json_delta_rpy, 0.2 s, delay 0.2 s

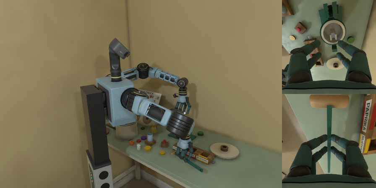R 330 -296 64, 0 0 -100, 99 15 0, 2, tips 18 -9 130, 19 10 130, -19 9 131, -19 -9 131. L 534 -7 208, -2 -5 -100, 98 19 -3, 41, tips 19 29 131, 19 -29 131, -19 -29 131, -19 29 131. Base. Camera -322 -1136 778, 41 87 -29, 90 -44 -5

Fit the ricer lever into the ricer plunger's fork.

{"right": {"position": {"x": 37.9, "y": 6.9, "z": 33.9}, "rotation": {"roll": -0.3, "pitch": -0.2, "yaw": -11.6}, "grip": 0.00}, "left": {"position": {"x": -44.7, "y": -4.1, "z": -20.2}, "rotation": {"roll": -4.4, "pitch": 0.3, "yaw": -13.6}}}
